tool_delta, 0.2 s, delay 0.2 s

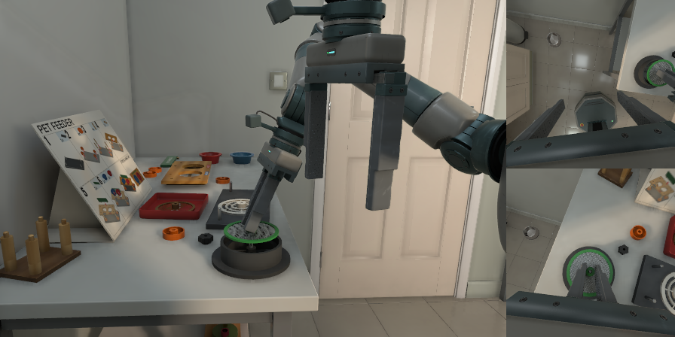R -4 282 728, -39 92 -8, -20 0 98, 20. L 110 118 446, 0 100 0, -34 0 94, 128. Camera 366, 0 22 97, 100 -1 0

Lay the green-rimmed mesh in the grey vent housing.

R493500516500500500494 L500500500500500500500
